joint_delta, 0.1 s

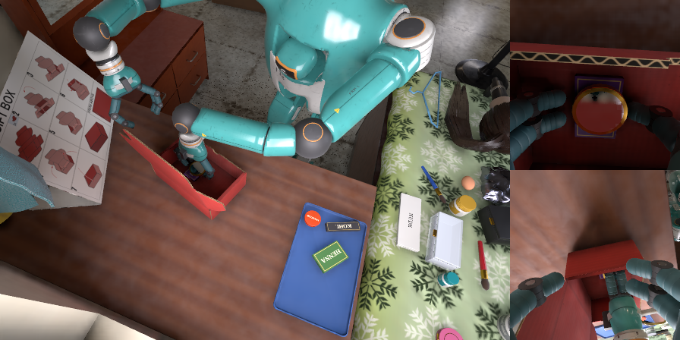R joints 69 65 -34 91 95 -91 -133, 530 -242 149, 0 37 -93, -99 15 6, 60, tips 0 -39 138, 12 38 139, -12 38 139. L joints 91 13 -67 66 69 -87 -20, 503 -82 13, 1 0 -100, -1 100 0, 57, tips 0 39 138, 12 -35 135, -12 -35 135. Torso joints 433. Base. Camera 782 309 796, -43 -27 -86, -62 78 6

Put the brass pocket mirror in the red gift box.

R501501501501501499501501t500499500i500500500m500500500 L508509492511514504507508t500504503i500496505m500496505 B500500500
